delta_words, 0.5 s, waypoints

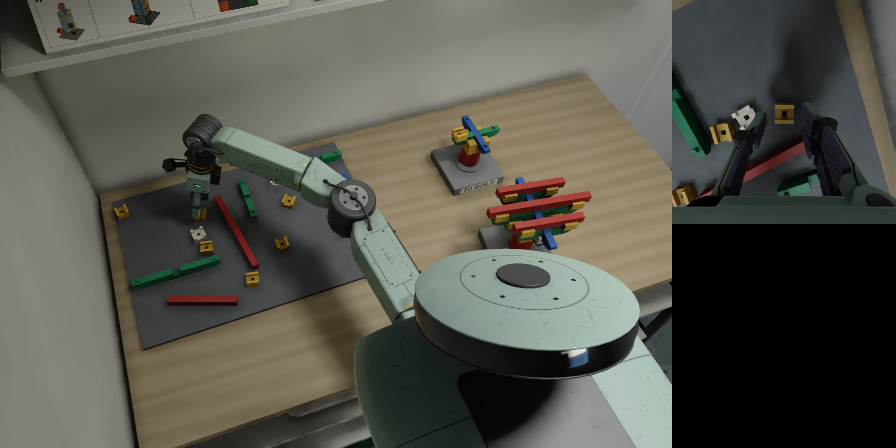R -329 1177 903, -22 98 0, 2 1 100, 45. Base. Camera 1250, 1 81 58, 100 -1 0

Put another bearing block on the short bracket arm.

R down 39 away 1 tipaway 0 B500500500
